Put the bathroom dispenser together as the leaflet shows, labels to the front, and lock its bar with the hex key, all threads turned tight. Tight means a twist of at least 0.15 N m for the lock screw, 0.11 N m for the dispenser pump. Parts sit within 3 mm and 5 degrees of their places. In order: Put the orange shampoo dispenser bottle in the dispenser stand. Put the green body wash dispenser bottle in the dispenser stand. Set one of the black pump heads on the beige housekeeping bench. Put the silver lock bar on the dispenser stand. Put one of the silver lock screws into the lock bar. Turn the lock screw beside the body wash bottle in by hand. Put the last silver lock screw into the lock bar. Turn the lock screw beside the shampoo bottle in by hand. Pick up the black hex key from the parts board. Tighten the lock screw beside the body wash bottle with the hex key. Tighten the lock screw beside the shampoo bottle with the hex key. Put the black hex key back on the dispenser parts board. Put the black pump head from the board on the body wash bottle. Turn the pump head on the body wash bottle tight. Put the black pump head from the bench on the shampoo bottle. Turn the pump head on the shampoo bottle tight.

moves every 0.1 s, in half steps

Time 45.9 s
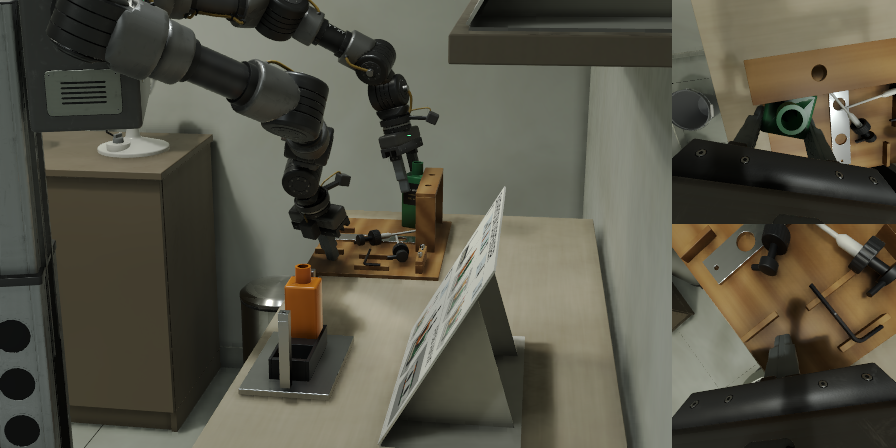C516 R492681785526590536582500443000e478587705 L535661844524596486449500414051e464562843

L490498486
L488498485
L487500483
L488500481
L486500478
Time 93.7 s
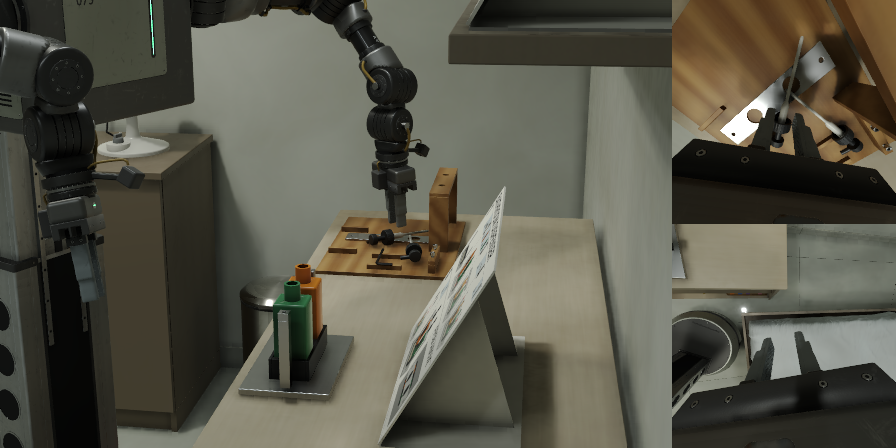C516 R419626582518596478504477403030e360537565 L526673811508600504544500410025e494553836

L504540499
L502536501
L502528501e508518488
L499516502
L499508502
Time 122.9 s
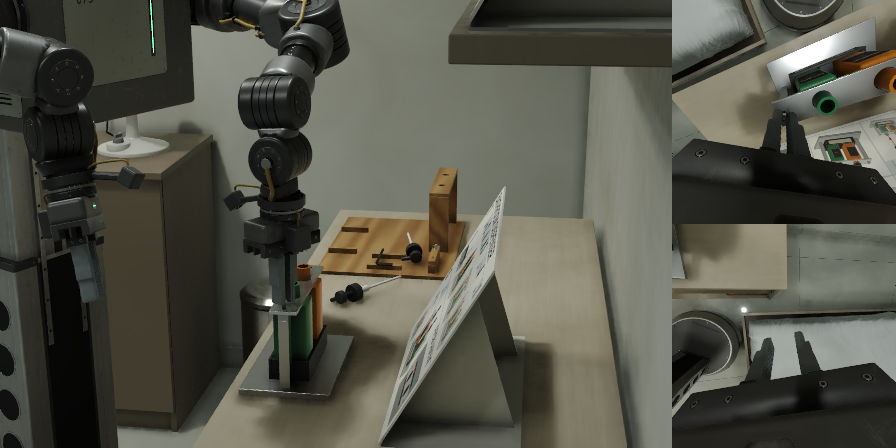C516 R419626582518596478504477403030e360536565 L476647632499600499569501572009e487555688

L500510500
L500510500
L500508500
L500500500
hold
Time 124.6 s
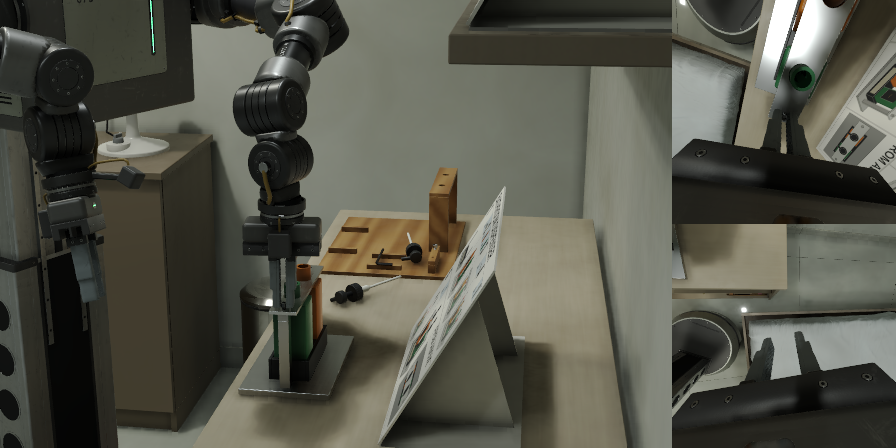C516 R419626582518596478504477403030e361536565 L476648632499600499599501484008e486549686

L501502503501624498500e496496499
L501502503500624500500e498498499
L501502503498624499500e504502499
L504502501498622499500e504504501
L504502501498624499500e503504499
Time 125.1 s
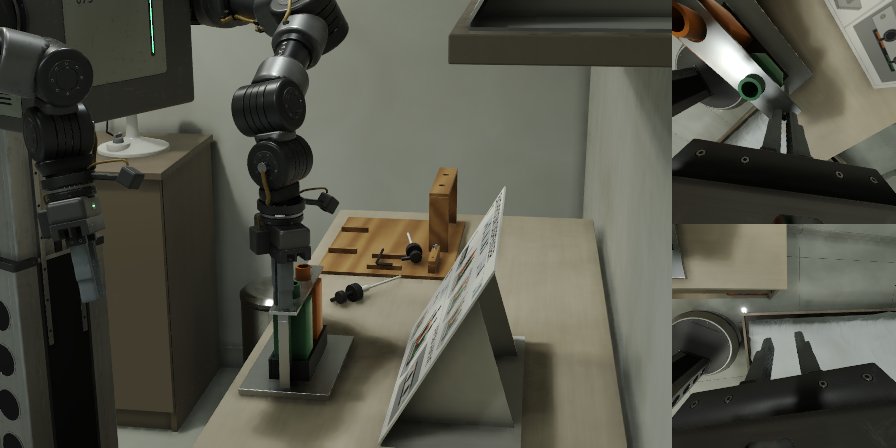C516 R418626582518596478504477403030e360536565 L476648632499600499531500405008e486549686

L504502501499624497500e502504501
L504502499499624497500e499502502
L504502499499624497500e498496499
L504502499498622499500e500494500
L505502498498624499500e500500500
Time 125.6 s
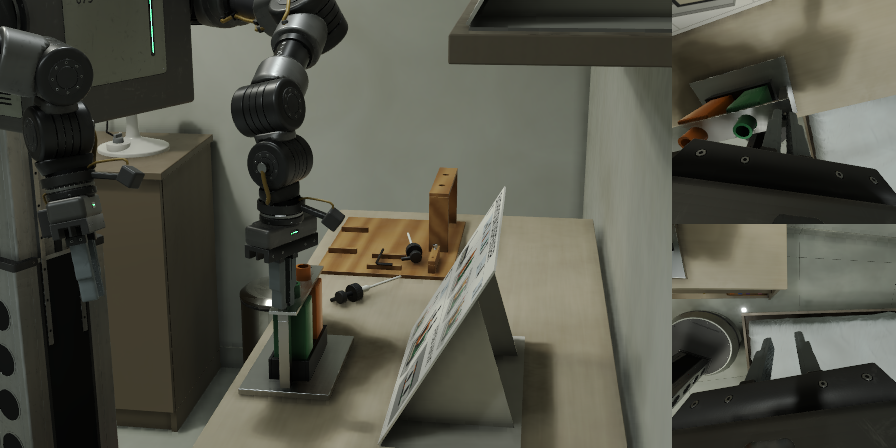C516 R418626582519596478504477403030e360536565 L476648633499600500431499428008e485549686

L505502498498624499500e502504501
L503502497498624499500e500504500
L503502497498624499500e500504500
L504502495498624499500e498504499
L502502494498626499500e498504499
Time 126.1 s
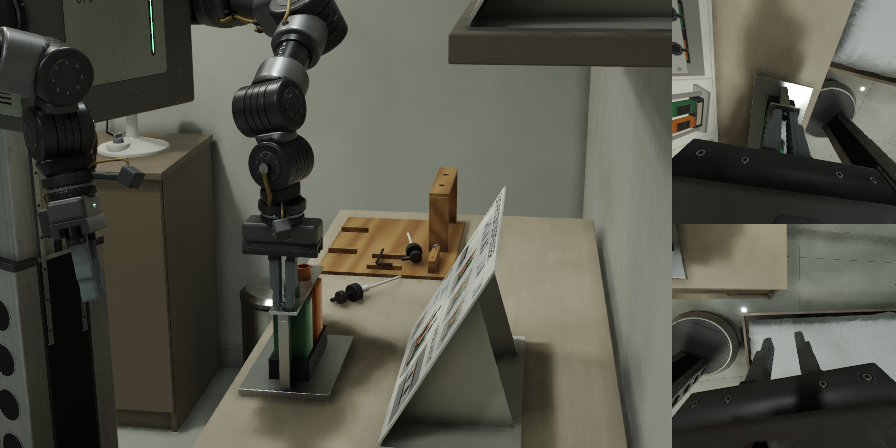C516 R419626582519596478504477403030e361536565 L476648633499600500404499528008e485549686

L501502496496624499500e503500499
L501502496496624499500e504498501
L499502496498624499500e500504500
L499502496498620499500
L499502496500600500500
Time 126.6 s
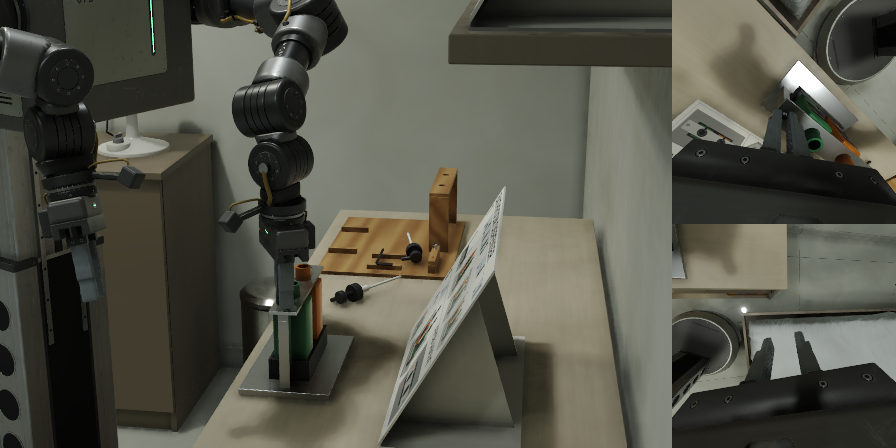C516 R419626582518596478504477403030e361536565 L476648632500600500479500598008e485549686

L499502497500576500500
L499502497500540500500
L499502497499516502500
hold
hold
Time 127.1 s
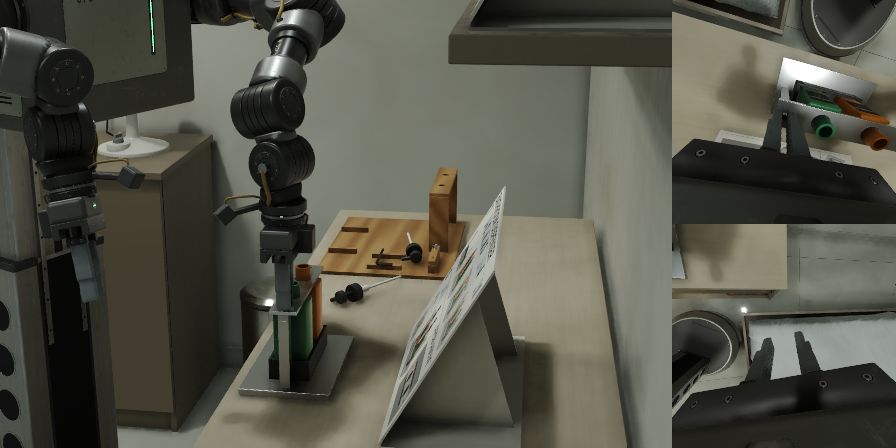C516 R419626582518596478504477403030e361536565 L476648632499600500514500599008e484546685

L500500500500500500500
hold
hold
hold
L500500500500500500510
L500500500500500500509
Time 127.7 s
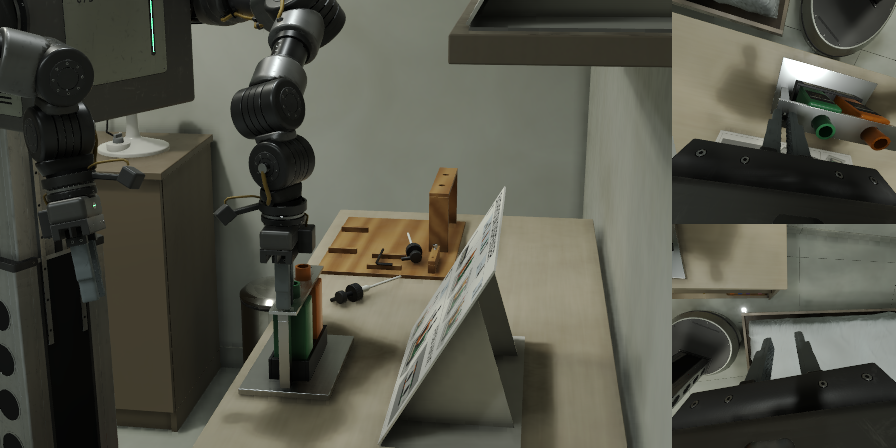C516 R419626582518596478504477403030e360536565 L476648632499600500515500599008e484546685

hold
hold
L500500500500498500500
L500500500498480499500
L498500499498454499500
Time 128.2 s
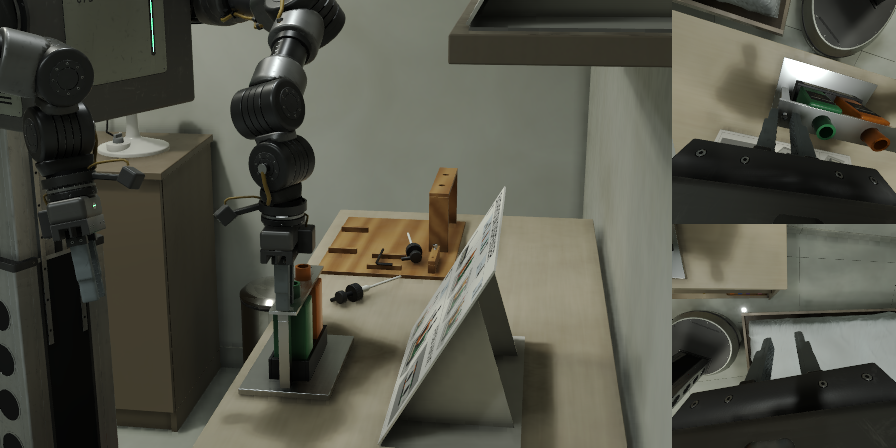C516 R419626582518596478504477403030e360536565 L476648632499600500510500599017e484546685

L500502500500422500500
L500500500502398501500
L499500502502382501500
L499498502500376500500
L501500503500378500500
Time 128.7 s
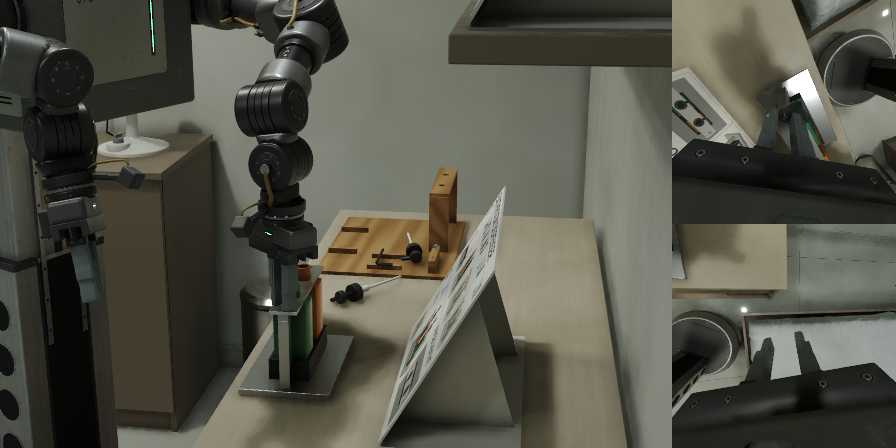C516 R419626582518596478504477403030e360536565 L476649632499600500430500571017e486553687

L502500501500378500500
L499500502502378501500e501516504
L499500502502378501500e499502497
L500498500503378499500e495496496
L500498500501376498500e498502499
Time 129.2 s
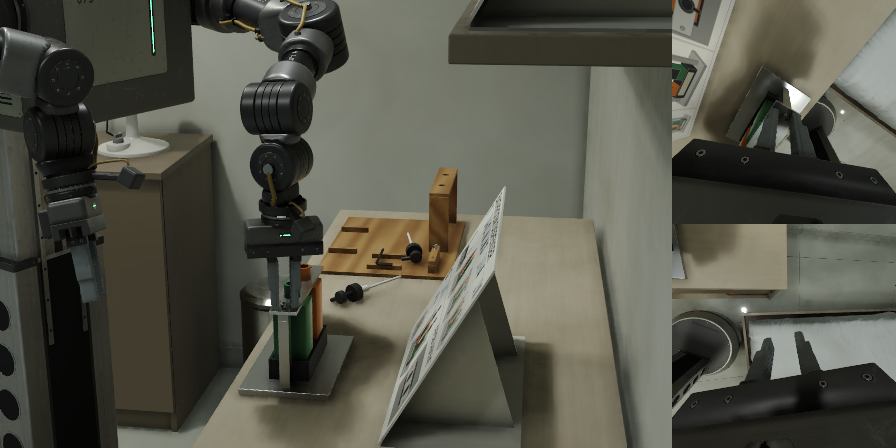C516 R419626582518596478504477403030e360536565 L476649632499600500404499472017e487556688

L500498500500378500500e501502498
L499500502500378500500e501498503
L499500502500378500500e501498498
L500500500500378500500e501502503
L500500500500378500500e500502500
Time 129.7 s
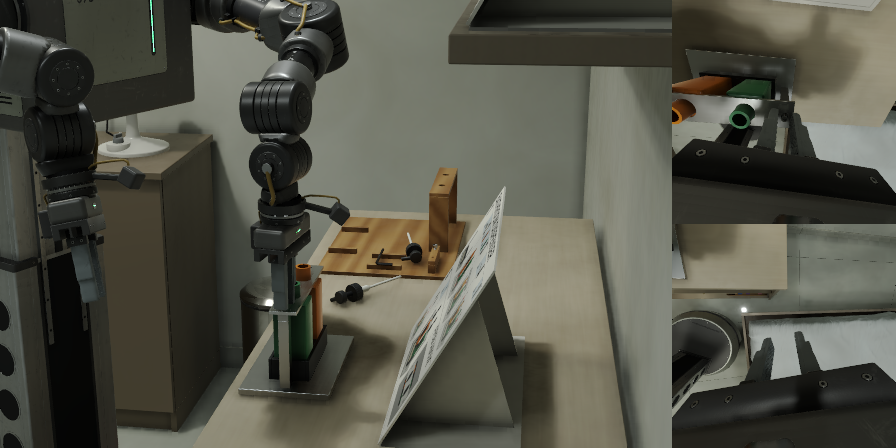C516 R419626582518596478504477403030e361536565 L476648632500600500479500402017e487557688

L500500500502376501500e497498497
L500500500502376501500e496496499
L500500500500378500500e501502503
L500498500500376500500e501500498
L499500502500378500500e502500501
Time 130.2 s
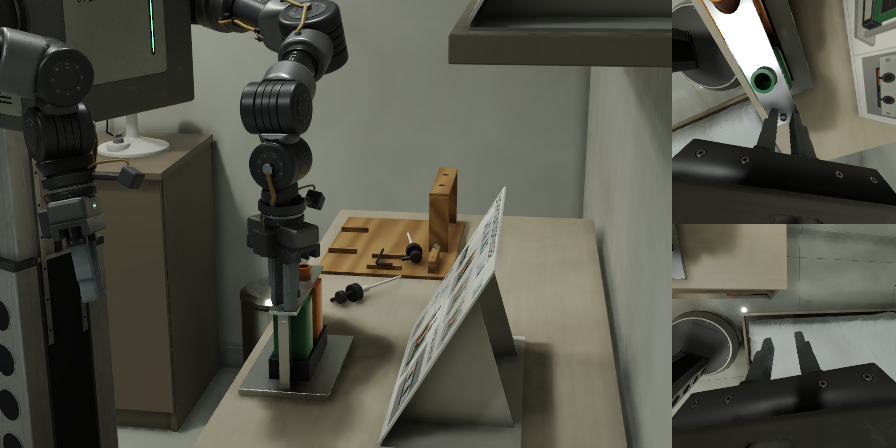C516 R419626582518596478504477403030e361536565 L476649632500600500577500436017e487557688

L500498500500378500500e501498498
L500500500500378500500e500502500
L500500500502378501500e496502499
L499500502502380501500
L499500502500396500500
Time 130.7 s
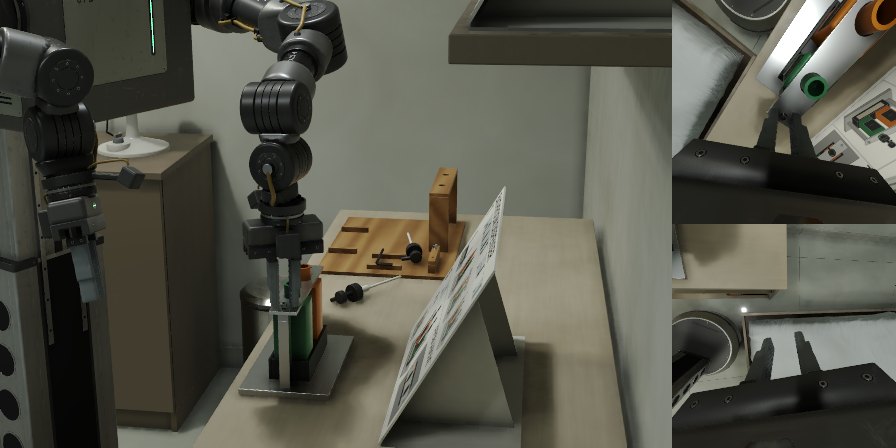C516 R419626582518596478504477403030e360536565 L476648632500600500593500537017e487558688

L501500503500422500500
L502500501500454500500
L500500500
hold
L499500502500500500500
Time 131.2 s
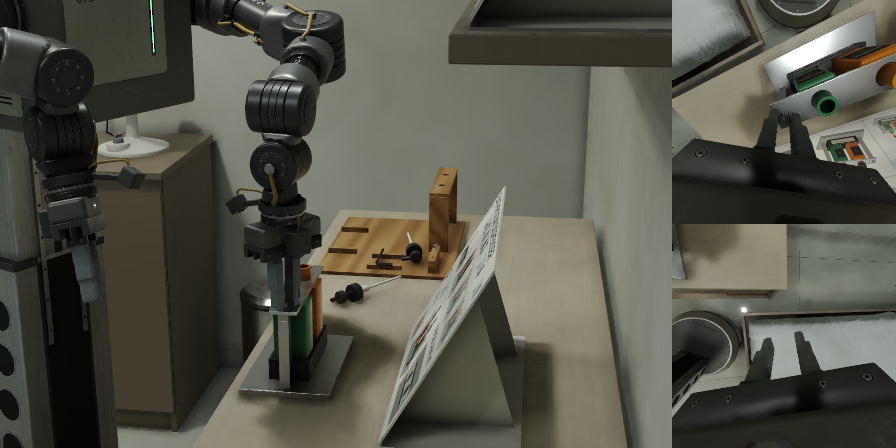C516 R419626582518596478504477403030e360536565 L476648632500600500572500569017e487560688

hold
hold
L500500500500500500483
hold
hold
hold
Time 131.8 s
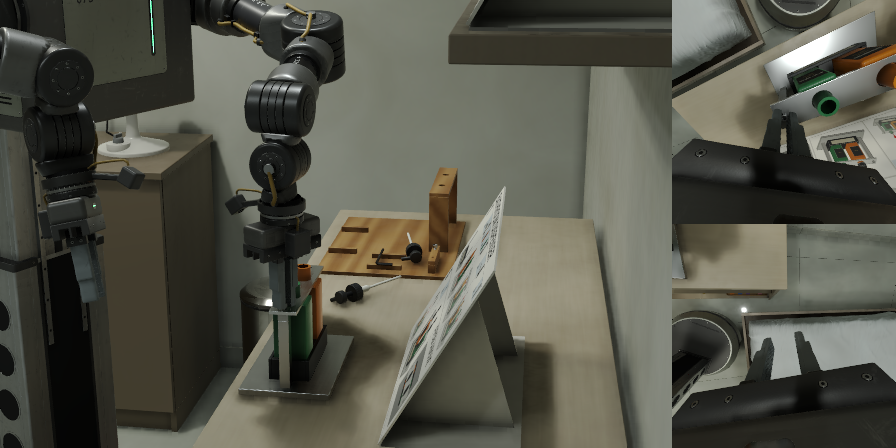C516 R419626581518596478504477403030e360536565 L476648632500600500572500569009e487561688

L501500503500510500500
L501500503500532500500e501486498
L501500503500560500500e499470491
L501500503500590500500
L501500503500612500500
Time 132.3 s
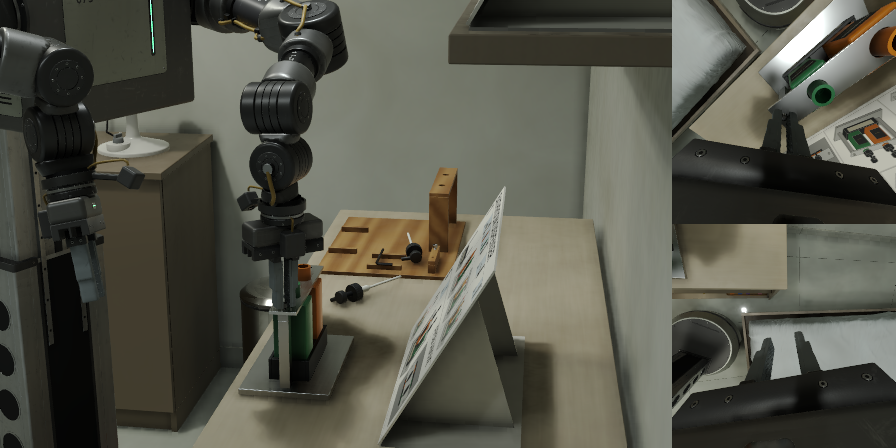C516 R418626582518596478504477403030e360536565 L476648632499600500593501538008e487556688

L501500503501622498500
L501500503501624498500
L501500503500622500500
L501500503500622500500
L501500503498620499500e499482497
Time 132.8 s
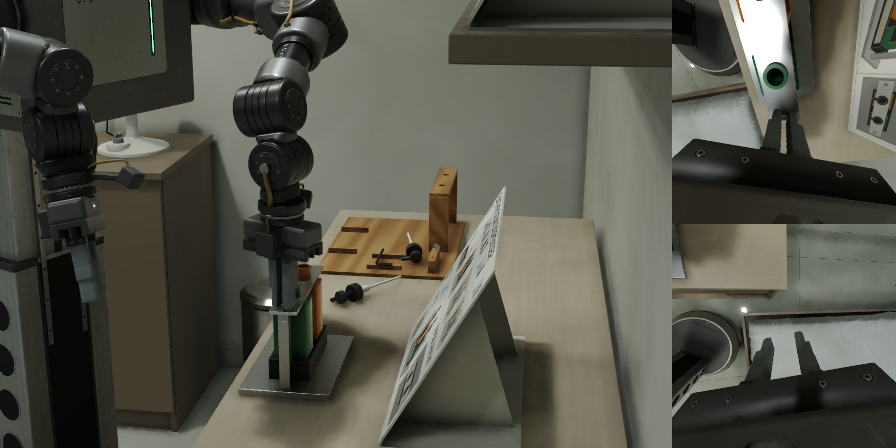C516 R418626582518596478504477403030e360536565 L476648632499600500578501437008e485550686

L503500503498622499500e501494498
L504500501500624500500e498502499
L504500501501622498500e496502499
L502500501499622497500e500502500
L502500501498622499500e502498501
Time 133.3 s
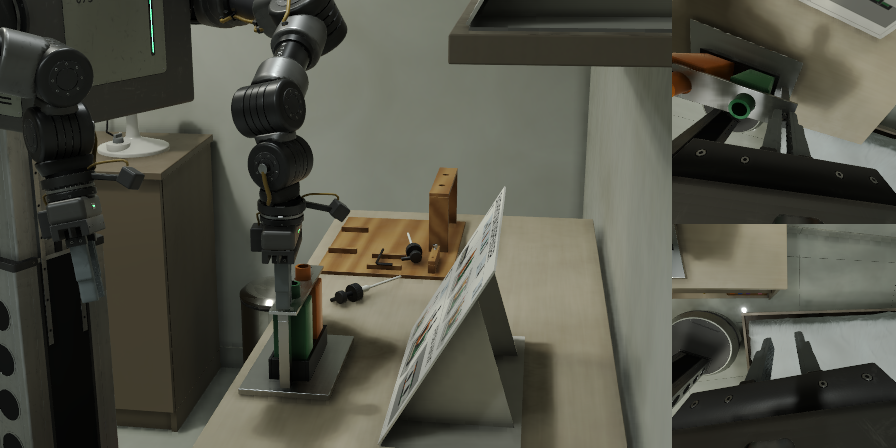C516 R418626582519596478504477403030e360536565 L476648632500600500483500401008e485549686

L502500501500622500500e498500499
L502500501500622500500e498502499
L502500501498622499500e502500501
L502500501498622499500e503500499
L502500501498620499500e502498501
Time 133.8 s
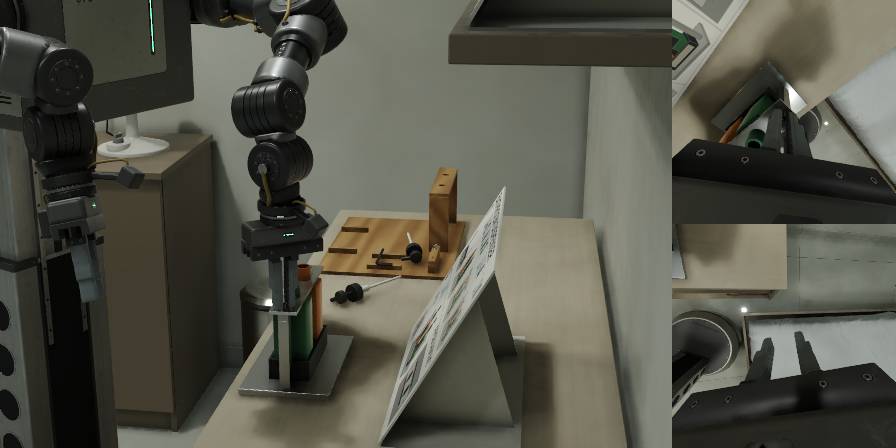C516 R419626581519596478504477403030e361536565 L476649632500600500405500467008e485549686

L502500501500620500500e498500499
L502500501500620500500e499500497
L502500501500622500500e499500497
L502500501500620500500e500502500
L502500501500622500500e499502502
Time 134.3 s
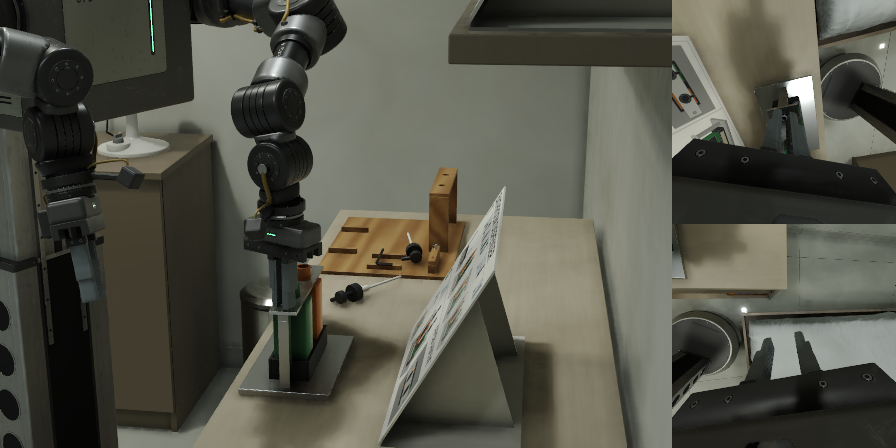C516 R418626582519596478504477403030e360536565 L476649632500600500425500566008e485549686

L502500501498622499500e504500501
L502500501500614500500
L502500501500590500500e495490496
L502500501500562500500
L502500501500532500500
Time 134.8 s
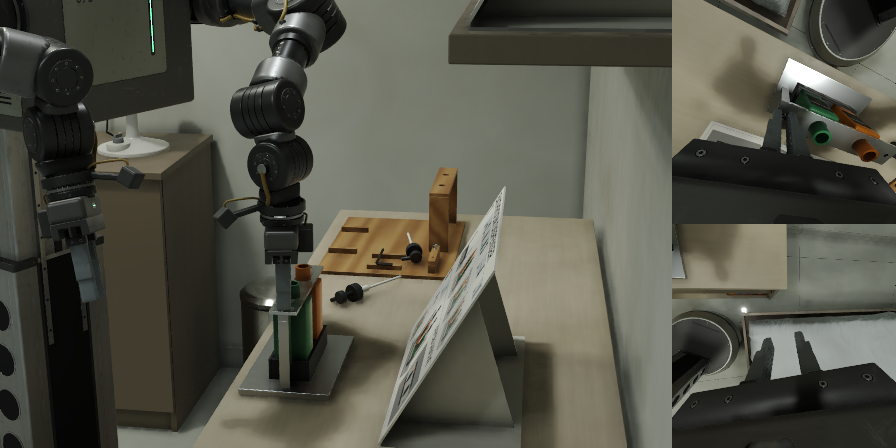C516 R418626582519596478504477403030e360536565 L476649632500600500502500600008e485548685

hold
hold
L502500501500498500510
L502500501500498500509
hold
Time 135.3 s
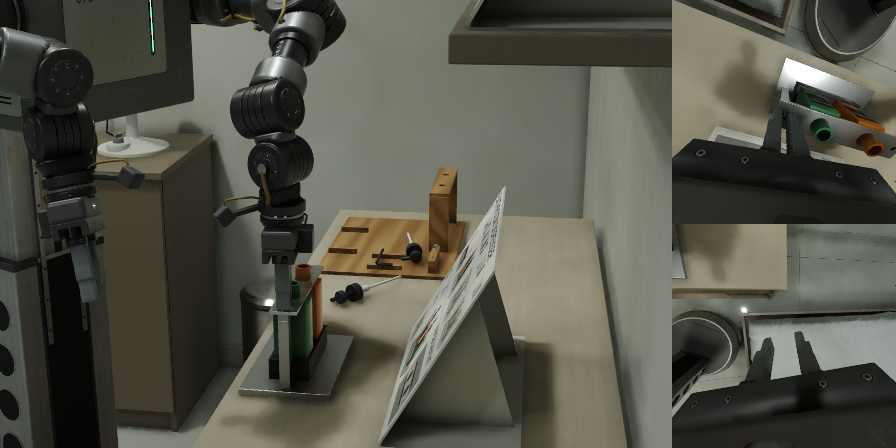C516 R418626582518596478504477403030e360536565 L476649632499600500507500600010e484547685

hold
hold
L497500501500482500500
L497500501500456500500
L500500500500424500500
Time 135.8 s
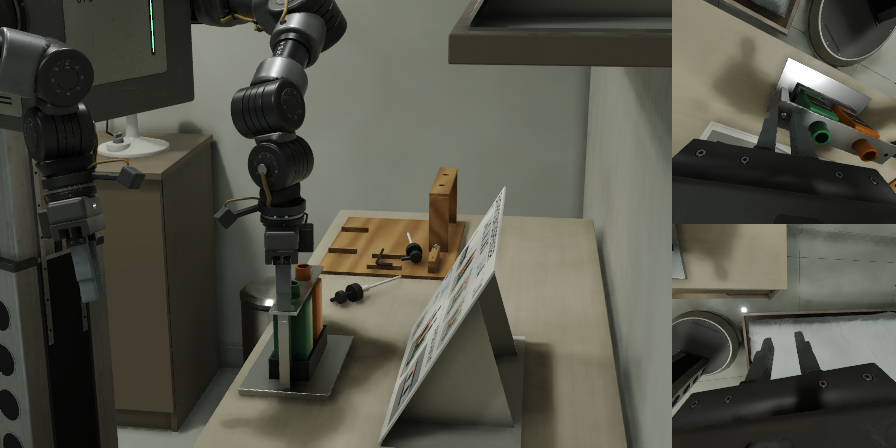C516 R419626582518596478504477403030e361536565 L476649633500600500493500600017e485548686

L500500500500398500500
L500500500500384500500
L499500502500378500500
L499500502500378500500
L497500501500378500500e503518503
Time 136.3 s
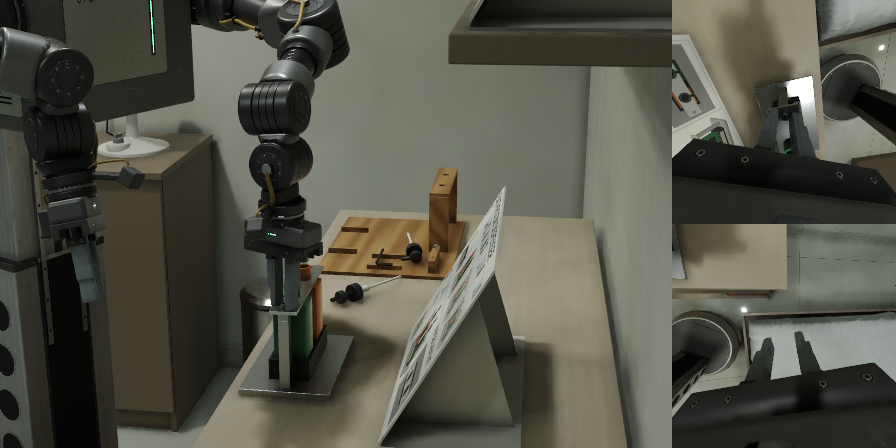C516 R419626582518596478504477403030e360536565 L476649633499600500413500548017e487556688

L500500500500380500500e500506500
L500498500503380499500
L500498500502378501500e497502497
L498500499500378500500e499494497
L502500501500378500500e503492503
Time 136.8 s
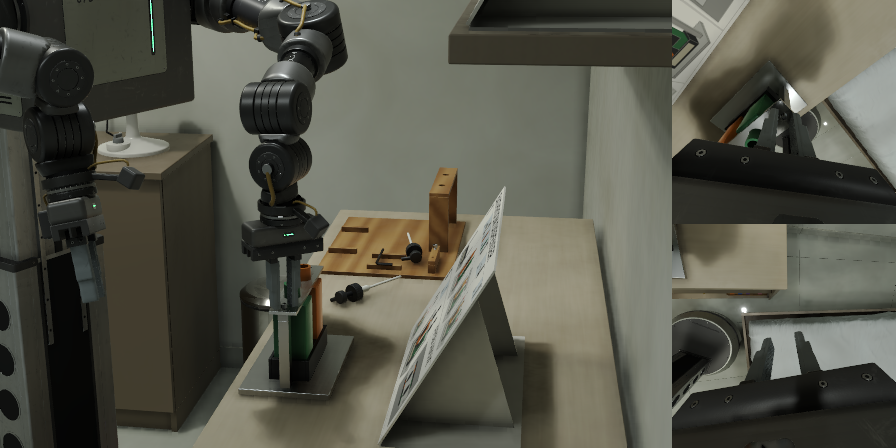C516 R419626582518596478504477403030e361536565 L476649632500600500415500447017e487557688

L500500500500380500500e500502500
L499500502500380500500e501502498
L497500501500378500500e501500498
L500498500500378500500e501498498
L500498500502376501500e497502497
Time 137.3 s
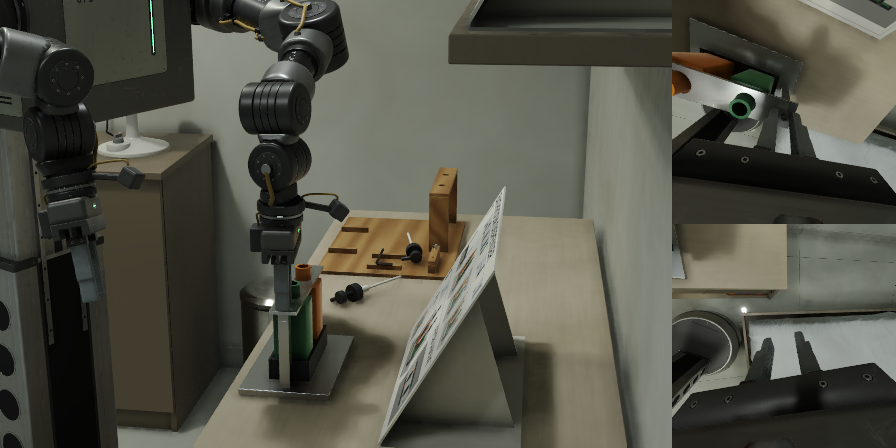C516 R419626582518596478504477403030e360536565 L476649632500600500505500400017e487557688

L500500500502378501500e496500499
L500500500500378500500e500500500
L500500500500380500500e501502498
L499500502500380500500e502500501
L499500502500380500500e501498498
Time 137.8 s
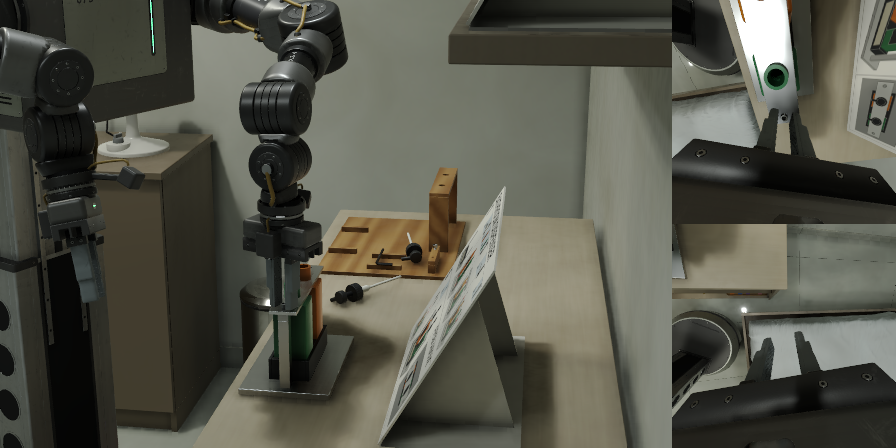C516 R419626582518596478504477403030e360536565 L476649632500600500590500456017e487557688

L502498501500376500500e501498498
L500500500500376500500e499502497
L500500500502380501500e496504499
L499500502500398500500
L500498500500422500500
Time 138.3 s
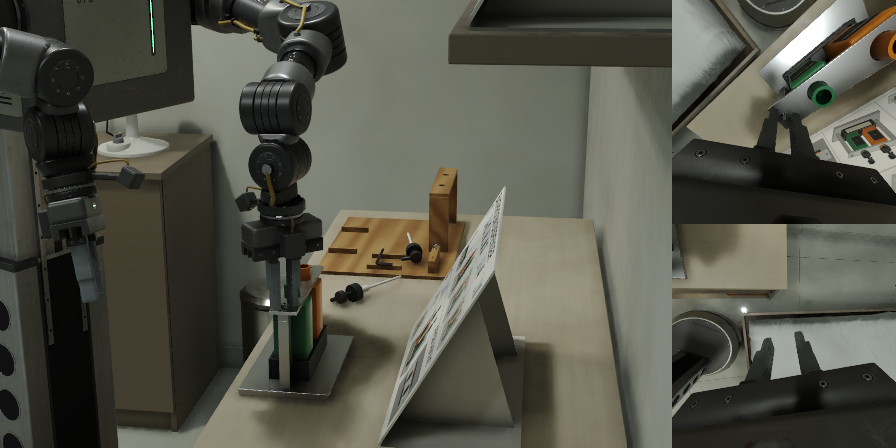C516 R419626582518596478504477403030e360536565 L476648632500600500584500555017e487558688

L499500502500456500500
L500500500500482500500
L502500501500496500500
hold
hold
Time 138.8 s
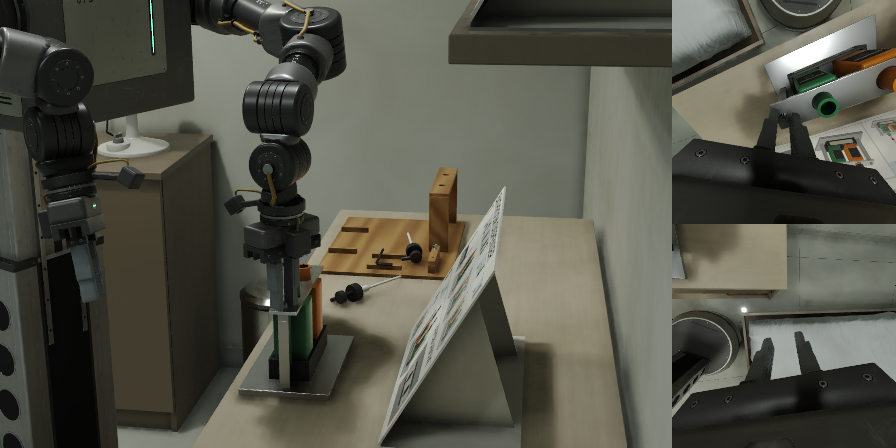C516 R419626582518596478504477403030e360536565 L476648632500600500571500571017e487559688

L499500502500500500483
hold
hold
hold
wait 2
L502500501500510500500
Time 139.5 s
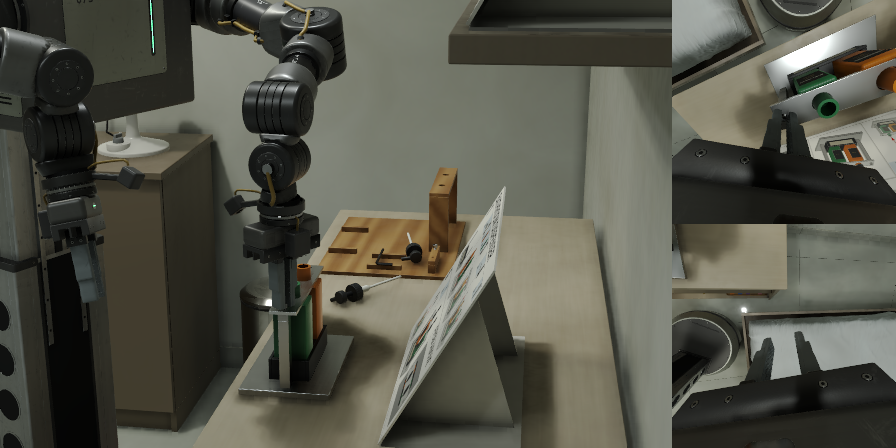C516 R419626582518596478504477403030e360536565 L476649632500600500571500571009e487559688

L500500500500532500500
L500500500500560500500e498480495
L500500500500590500500
L500500500500612500500
L500500500500620500500
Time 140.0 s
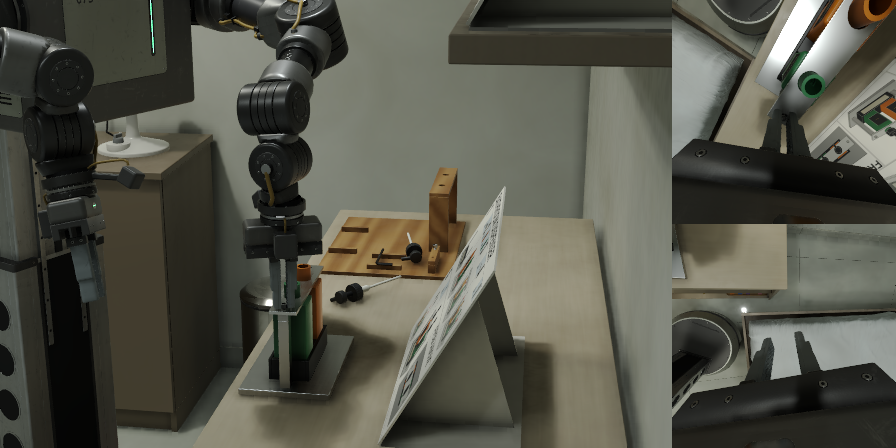C516 R419626582518596478504477403030e360536565 L476649632499600500600501508009e486555687

L500500500498620499500e495466490
L500500500498622499500
L500500500500624500500e491478495
L499500502500622500500e499496497
L499500502500622500500e501502498
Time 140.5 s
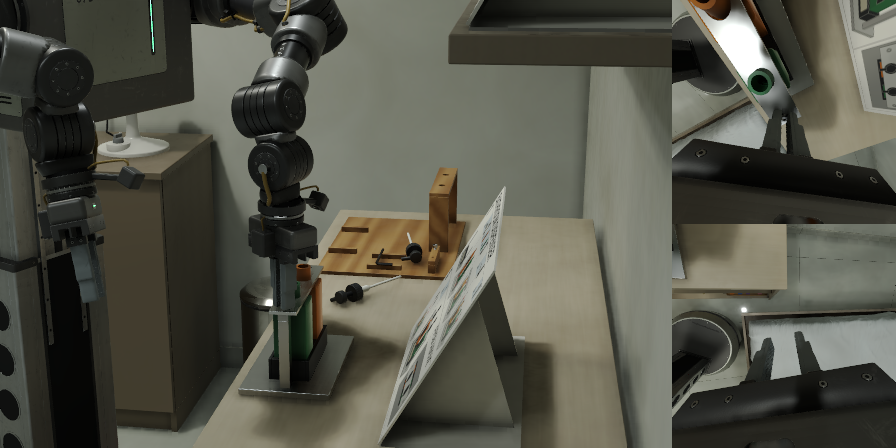C516 R419626581518596478504477403030e361536565 L476649632499600500555500417008e485549686

L499500502498622499500e504504499
L499500502498624499500e503504499
L499500502500622500500e498500499
L499500502500620500500e499498497
L499500502500622500500e500500500
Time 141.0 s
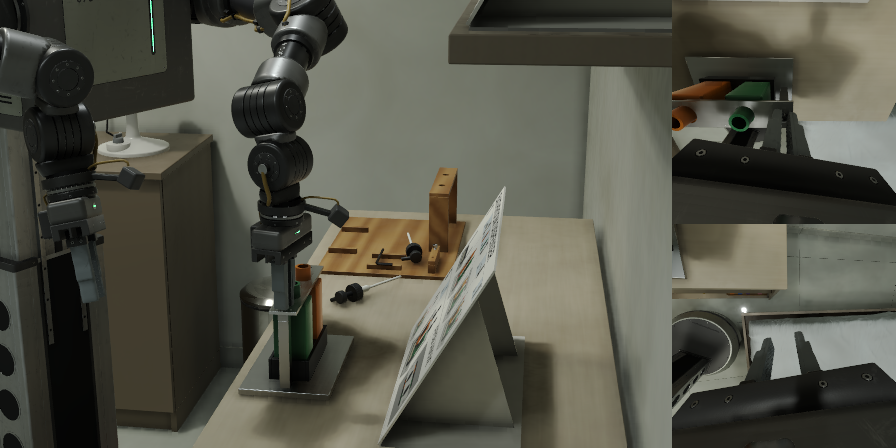C516 R419626581518596478504477403030e361536565 L476649632500600500452500412008e485549686

L499500502500622500500e501504498
L499500502500622500500e500504500
L499500502500622500500e499502502
L499500502500620500500e498496499
L499500502500620500500e499496497
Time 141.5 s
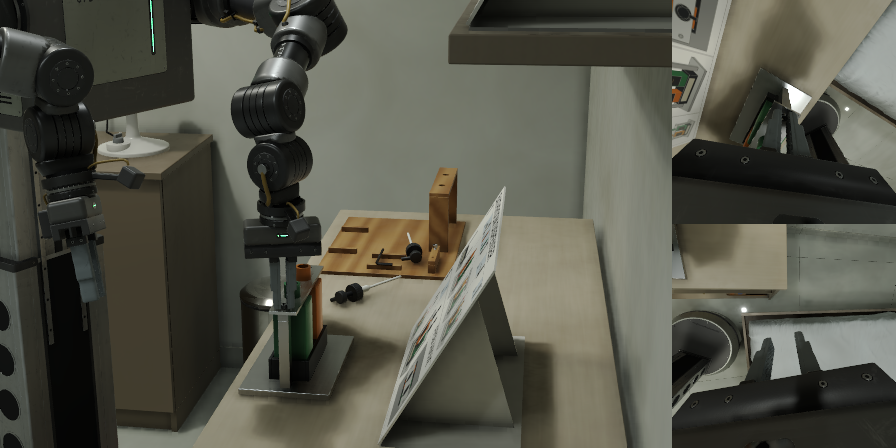C516 R419626582518596478504477403030e360536565 L476649632500600500400500500008e485549686

L499500502500624500500e499498502
L499500502500622500500e501502498
L499500502499624502500e503502499
L499500502499622502500e503502499
L499500502500624500500e499498497
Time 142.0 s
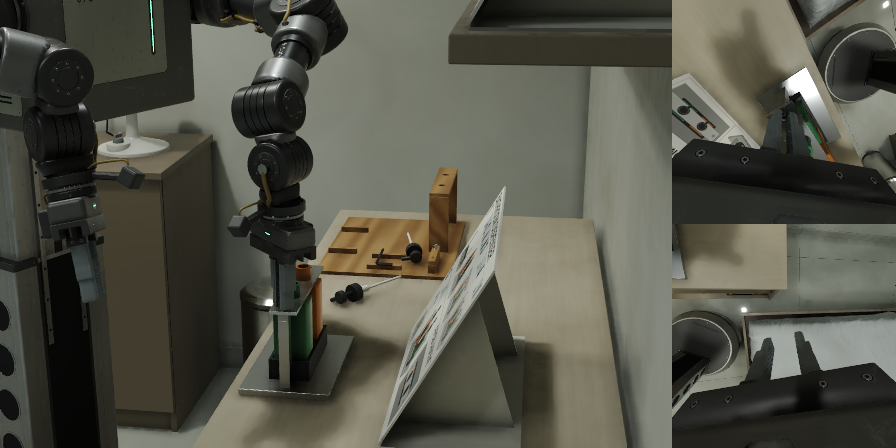C516 R419626582518596478504477403030e361536565 L476649632499600500452500588008e485549686

L499500502500614500500
L499500502500590500500
L499500502500564500500
L499500502500532500500
hold
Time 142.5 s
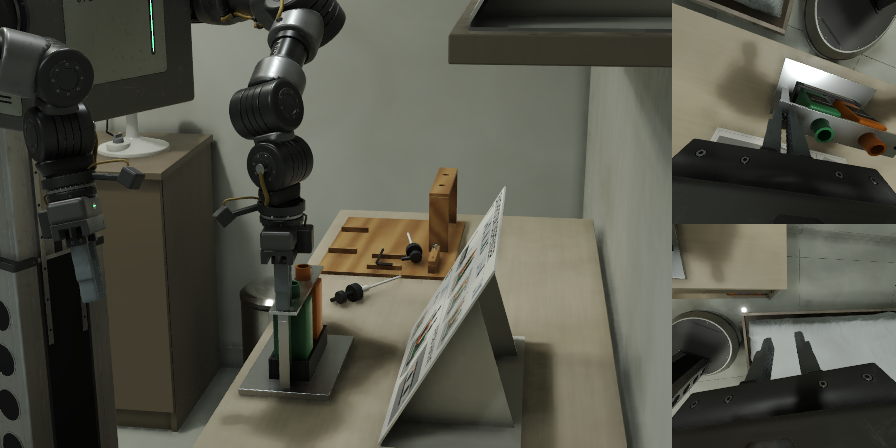C516 R419626582518596478504477403030e361536565 L476649632500600500509500600008e484546685

hold
L499500502500500500510
L499500502500500500509
hold
hold
L502500501500498500500
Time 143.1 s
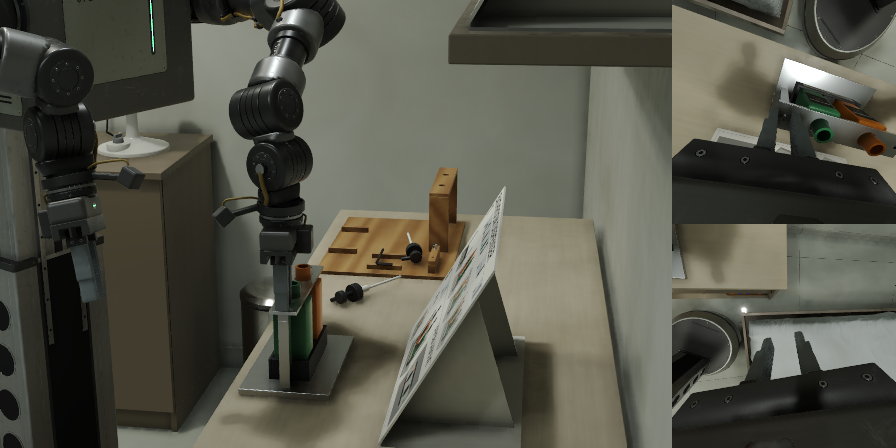C516 R419626582518596478504477403030e361536565 L476649633500600500509500600017e484546685

L502500501500480500500
L500500500500458500500
L500498500500428500500
L500498500500402500500
L500500500500386500500
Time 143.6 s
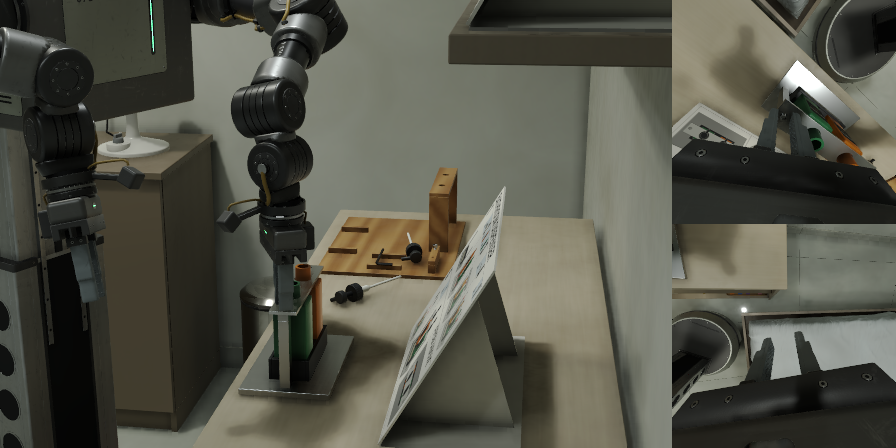C516 R419626582518596478504477403030e361536565 L476649632500600500463500593017e485549686

L500502500502384501500
L500500500502384501500
L500498500500382500500
L499500502501382498500e504518508
L499500502501382498500e500508500
